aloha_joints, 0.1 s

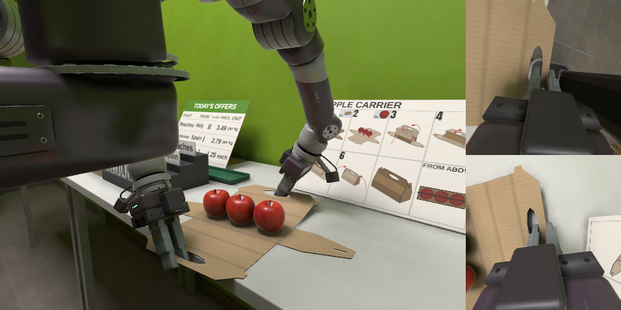R joints 0 74 19 47 46 44 -128, 587 -77 23, 8 50 -86, 99 3 11, 15. L joints -40 24 86 71 121 32 -168, 215 -70 -2, -10 -51 -86, -99 -2 13, 16. Torso joints 831. Base. Camera -85 -437 277, 77 61 -20, 62 -79 -1
[-0.691, 0.419, 1.509, 1.243, 2.104, 0.557, -2.933, 0.17, -0.002, 1.292, 0.336, 0.828, 0.798, 0.768, -2.235, 0.16, 0.831, 0.000, 0.000, 0.000]

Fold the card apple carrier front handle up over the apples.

[-0.675, 0.331, 1.486, 1.334, 2.058, 0.547, -2.897, 0.15, -0.002, 1.278, 0.342, 0.838, 0.800, 0.765, -2.239, 0.14, 0.831, 0.000, 0.000, 0.000]
